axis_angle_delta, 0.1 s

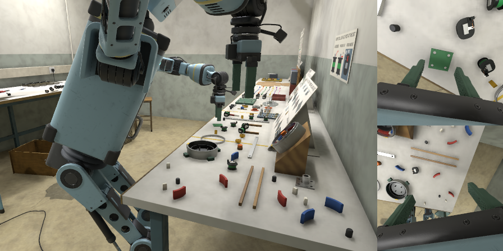R 382 -321 291, 0 0 -100, 0 -100 0, 110. L 457 342 46, -1 0 -100, -5 -100 0, 63. Base. Camera 189 -965 385, 8 96 -28, 100 -8 0

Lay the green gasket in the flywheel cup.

right position: 0.0 0.0 0.0
left position: 0.0 0.0 -2.6; rotation: 0.03 0.00 1.00 1.0
base: 0.0 0.0 0.0
